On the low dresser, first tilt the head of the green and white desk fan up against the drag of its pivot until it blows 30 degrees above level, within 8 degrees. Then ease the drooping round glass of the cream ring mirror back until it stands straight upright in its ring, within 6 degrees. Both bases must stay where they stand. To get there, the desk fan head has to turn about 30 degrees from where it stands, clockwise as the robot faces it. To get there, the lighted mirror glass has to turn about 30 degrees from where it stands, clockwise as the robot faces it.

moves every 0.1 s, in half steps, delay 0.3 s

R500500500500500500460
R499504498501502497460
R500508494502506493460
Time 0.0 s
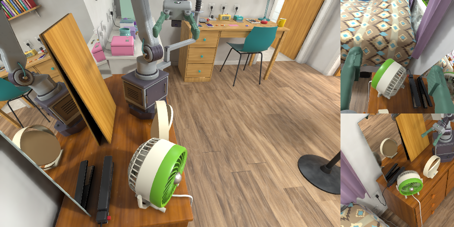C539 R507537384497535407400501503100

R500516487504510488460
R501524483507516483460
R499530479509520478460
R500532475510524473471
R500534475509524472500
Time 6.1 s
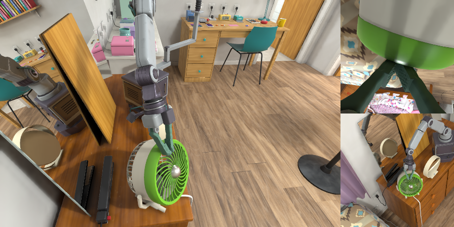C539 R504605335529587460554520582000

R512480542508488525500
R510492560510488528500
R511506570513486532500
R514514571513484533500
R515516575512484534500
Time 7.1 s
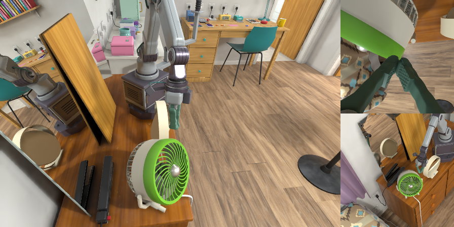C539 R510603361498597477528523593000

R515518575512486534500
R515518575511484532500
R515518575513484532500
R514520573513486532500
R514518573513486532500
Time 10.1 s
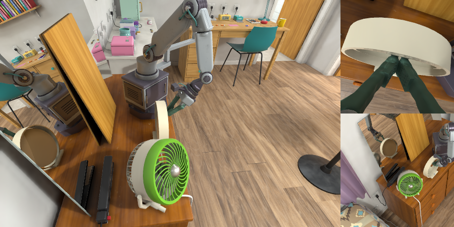C539 R503626405437577490484500599000

R534494506
R541492507
R536492507
R525496504
R513498502
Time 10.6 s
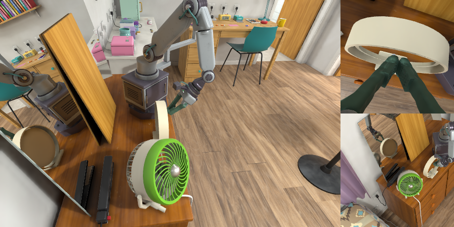C539 R507624405436577490484500599000

R504500501
hold
hold
R506490500500500500540
R516478503500500500540
R527462506500500500540
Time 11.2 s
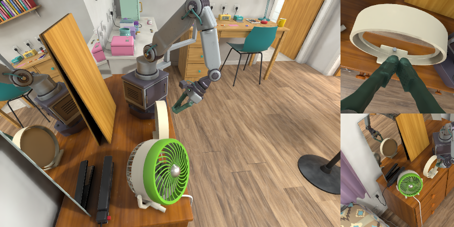C539 R512624406436576490484500599000

R534450506500500500540
R538446506500500500540
R538448506500500500540
R529460505500500500529
R520474504
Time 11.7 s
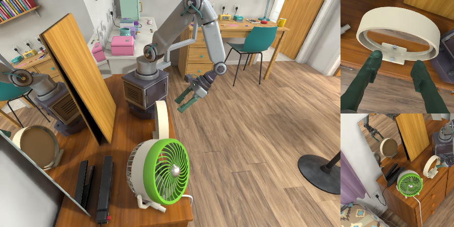C539 R518614407437577489484500599063

R509486501
hold
hold
hold
hold
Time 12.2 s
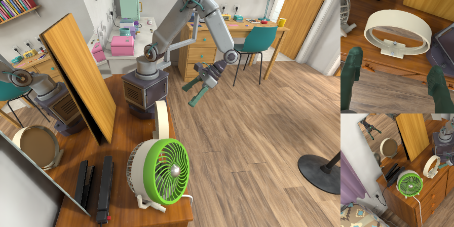C539 R524606408437577489484500599100

hold
hold
hold
hold
hold
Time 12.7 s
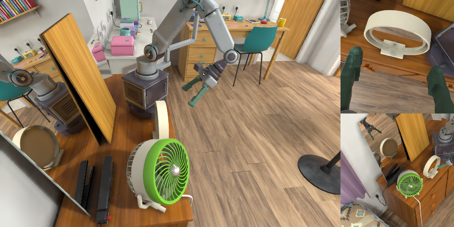C539 R524606408437577489484500599100

hold
hold
hold
hold
hold
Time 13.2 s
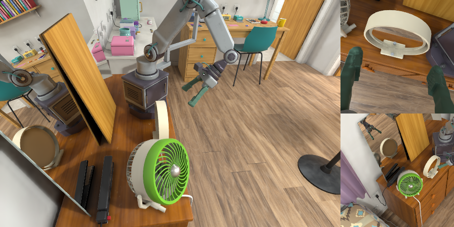C539 R524606408437577489484500599100

done
